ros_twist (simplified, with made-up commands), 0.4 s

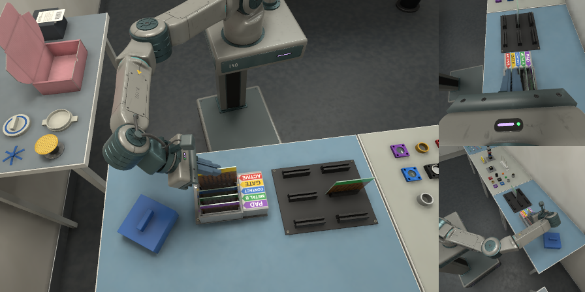R 628 -233 183, 8 70 -71, 99 -12 -1, 2. Camera 889 -252 777, -48 7 -88, 23 97 -5

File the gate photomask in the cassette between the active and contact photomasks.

twist: {linear: {x: 0.000, y: -0.002, z: -0.004}, angular: {x: -0.01, y: -0.01, z: 0.01}}
gripper: {position: 0.000}
